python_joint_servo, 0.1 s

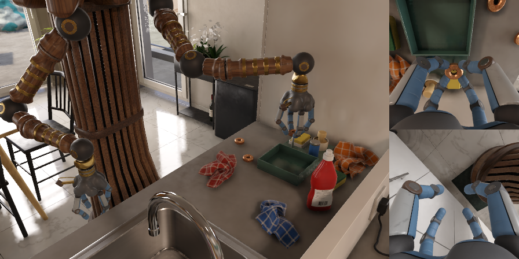R joints -40 -47 43 125 30 -87 -84, 278 -436 779, 0 0 -100, 0 100 0, 70, tips 0 -45 179, 45 0 179, 0 45 179, -45 0 179. L joints -37 66 74 70 -62 -96 11, 818 185 1022, 0 0 -100, -78 -63 0, 36, tips 0 27 178, 28 0 178, 0 -28 179, -28 0 178. Torso joints 472. Base. Camera 1223 -991 1686, -54 69 -48, 80 60 -3
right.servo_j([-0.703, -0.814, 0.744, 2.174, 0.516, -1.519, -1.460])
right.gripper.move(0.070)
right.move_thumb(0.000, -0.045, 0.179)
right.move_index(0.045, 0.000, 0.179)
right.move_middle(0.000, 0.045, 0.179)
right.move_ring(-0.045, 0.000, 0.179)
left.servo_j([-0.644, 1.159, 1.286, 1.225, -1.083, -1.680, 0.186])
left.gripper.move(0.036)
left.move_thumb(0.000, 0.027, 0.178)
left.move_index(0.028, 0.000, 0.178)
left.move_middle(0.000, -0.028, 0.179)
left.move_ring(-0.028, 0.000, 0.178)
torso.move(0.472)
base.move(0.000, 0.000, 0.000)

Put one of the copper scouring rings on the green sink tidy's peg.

left.servo_j([-0.636, 1.155, 1.284, 1.221, -1.080, -1.674, 0.183])
left.gripper.move(0.021)
left.move_thumb(0.000, 0.019, 0.175)
left.move_index(0.019, 0.001, 0.174)
left.move_middle(0.000, -0.016, 0.173)
left.move_ring(-0.017, -0.001, 0.174)
